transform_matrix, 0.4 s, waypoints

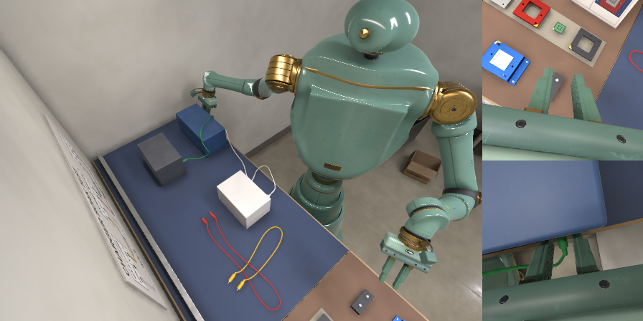R -130 -687 853, 26 -17 -95, -52 -86 1, 24. L 485 206 1015, 64 -11 -76, -17 -99 0, 24. Base. Camera 798 -79 1778, -58 -25 -77, -36 93 -3
right matrix: 0.815 -0.516 0.265 -0.130 -0.489 -0.857 -0.166 -0.687 0.312 0.006 -0.950 0.853; gripper: 0.024
left matrix: 0.753 -0.168 0.636 0.485 -0.125 -0.986 -0.112 0.206 0.645 0.005 -0.764 1.015; gripper: 0.024
base: 0.000 0.000 0.000

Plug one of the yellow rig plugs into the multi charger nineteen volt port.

right matrix: 0.821 -0.506 0.263 -0.132 -0.481 -0.862 -0.159 -0.685 0.307 0.004 -0.952 0.875
left matrix: 0.754 -0.168 0.635 0.485 -0.125 -0.986 -0.112 0.205 0.645 0.005 -0.764 1.015
